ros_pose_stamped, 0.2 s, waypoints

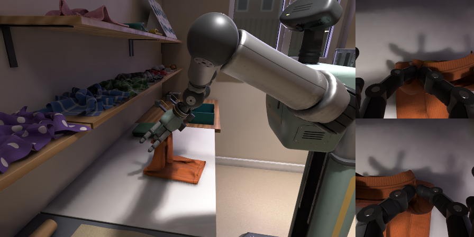R 555 -71 920, 63 4 -78, 3 -100 -2, 0, tips 0 -8 145, 23 78 145, 0 9 147, -23 78 145. L 569 36 926, 61 -17 -77, -25 -97 2, 0, tips 0 12 145, 23 -77 146, 0 -4 147, -23 -77 145. Base. Camera 364 789 1268, 15 -93 -32, -99 -17 2
right_pose: {position: {x: 0.5553, y: -0.0710, z: 0.9198}, orientation: {x: -0.943, y: -0.013, z: -0.333, w: 0.014}}
right_gripper: {position: 0.0000}
right_thumb: {thumb_x: 0.0000, thumb_y: -0.0083, thumb_z: 0.1455}
right_index: {index_x: 0.0230, index_y: 0.0784, index_z: 0.1447}
right_middle: {middle_x: 0.0000, middle_y: 0.0085, middle_z: 0.1472}
right_ring: {ring_x: -0.0230, ring_y: 0.0782, ring_z: 0.1448}
left_pose: {position: {x: 0.5685, y: 0.0363, z: 0.9257}, orientation: {x: 0.935, y: -0.113, z: 0.332, w: 0.052}}
left_gripper: {position: 0.0000}
left_thumb: {thumb_x: 0.0000, thumb_y: 0.0122, thumb_z: 0.1454}
left_index: {index_x: 0.0230, index_y: -0.0772, index_z: 0.1456}
left_middle: {middle_x: 0.0000, middle_y: -0.0044, middle_z: 0.1474}
left_ring: {ring_x: -0.0230, ring_y: -0.0774, ring_z: 0.1452}
base: {forward: 0.0000, left: 0.0000, turn_left: 0.000}

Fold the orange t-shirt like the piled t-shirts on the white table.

right_pose: {position: {x: 0.5422, y: -0.0694, z: 0.9088}, orientation: {x: -0.940, y: -0.014, z: -0.341, w: 0.012}}
right_thumb: {thumb_x: 0.0000, thumb_y: 0.0256, thumb_z: 0.1225}
right_index: {index_x: 0.0230, index_y: 0.0781, index_z: 0.1449}
right_middle: {middle_x: 0.0000, middle_y: -0.0375, middle_z: 0.1098}
right_ring: {ring_x: -0.0230, ring_y: 0.0778, ring_z: 0.1449}
left_pose: {position: {x: 0.5555, y: 0.0379, z: 0.9147}, orientation: {x: 0.932, y: -0.113, z: 0.341, w: 0.052}}
left_thumb: {thumb_x: 0.0000, thumb_y: -0.0053, thumb_z: 0.1372}
left_index: {index_x: 0.0230, index_y: -0.0769, index_z: 0.1455}
left_middle: {middle_x: 0.0000, middle_y: 0.0217, middle_z: 0.1322}
left_ring: {ring_x: -0.0230, ring_y: -0.0775, ring_z: 0.1451}
base: {forward: 0.0001, left: -0.0002, turn_left: 0.000}
